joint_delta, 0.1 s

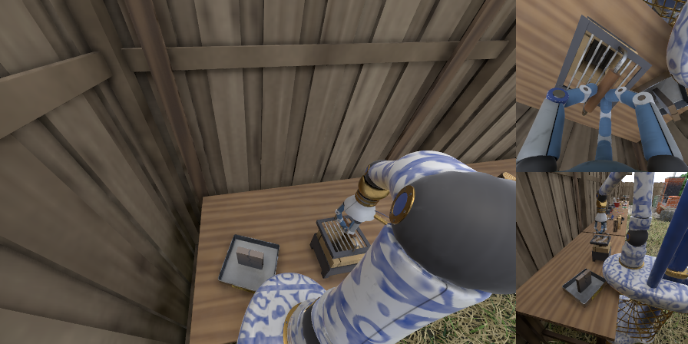R joints 59 2 27 125 -1 53 -129, 337 -179 261, 0 0 -100, -13 99 0, 11, tips 0 -16 145, 5 11 142, -6 11 142. Torso joints 542. Base. Camera 23 148 813, 74 -2 -67, -3 -100 0

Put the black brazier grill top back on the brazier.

R502513492520487470498501t500527484i481481481m518482483 B500500500
